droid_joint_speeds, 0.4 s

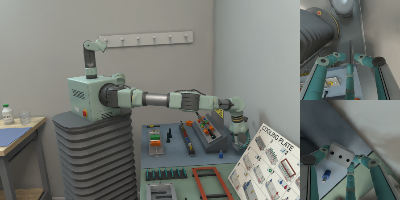R joints 88 63 -105 53 -105 78 -98, 537 -629 915, 17 -8 -98, -41 -91 0, 42, tips 0 -61 150, 10 9 147, -10 9 147. L joints 83 59 -81 130 -130 115 100, 379 260 985, 0 0 -100, 39 92 0, 23, tips 0 20 147, 17 -10 147, -17 -10 146. Torso joints 400. Base. Camera -592 -1238 1502, 62 74 -25, 76 -65 -6

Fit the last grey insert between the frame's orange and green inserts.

[0.49, 0.43, -0.07, 0.91, -0.33, 0.40, -0.16, 0.81, 0.000, 0.000, 0.000, 0.000, 0.000, 0.000, 0.000, 0.000, 0.000, 0.00, 0.00, 0.00, 0.00, 0.00, 0.00, 0.00, 0.83, 0.000, 0.000, 0.000, 0.000, 0.000, 0.000, 0.000, 0.000, 0.000, 0.000, 0.000, 0.000, 0.000]
